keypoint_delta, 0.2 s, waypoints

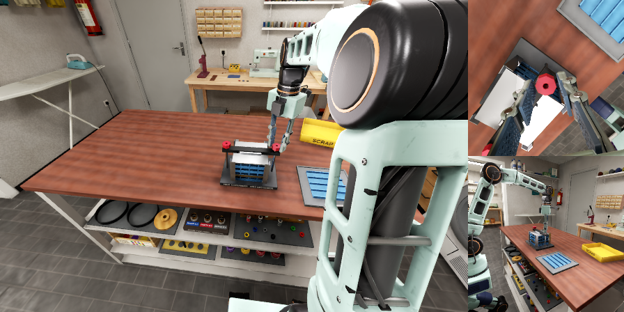R 155 360 500, 0 100 1, 71 1 -71, 37. Base. Head 6 40. Camera 519, 0 64 77, 100 0 0

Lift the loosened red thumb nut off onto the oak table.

R500498501521499514477500487 B500500500 E499500
